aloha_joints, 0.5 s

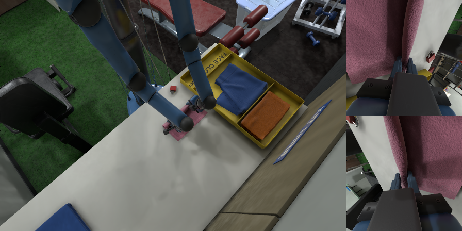R joints -9 20 53 5 -106 -80, 398 -143 29, -55 0 -83, 83 -1 -55, 21. L joints -23 28 39 14 -98 -69, 398 20 28, -55 -3 -83, -83 0 55, 17. Torso joints 812. Base. Camera 783 -437 1206, -31 26 -91, 70 71 -4
[-0.404, 0.488, 0.680, 0.250, -1.703, -1.198, 0.18, -0.163, 0.342, 0.920, 0.094, -1.842, -1.403, 0.22, 0.812, 0.000, 0.000, 0.000]

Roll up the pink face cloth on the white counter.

[-0.411, 0.398, 0.890, 0.213, -1.700, -1.175, 0.38, -0.168, 0.272, 1.085, 0.078, -1.808, -1.396, 0.37, 0.812, 0.000, 0.000, 0.000]
